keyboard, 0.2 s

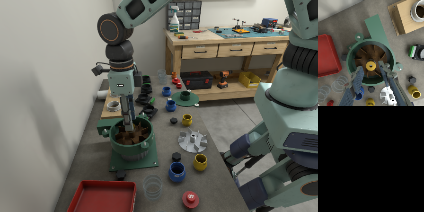R -102 351 429, 0 100 -1, 2 1 100, 44. Base. Camera 505, -1 57 82, 100 2 0

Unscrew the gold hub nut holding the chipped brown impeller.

> f12
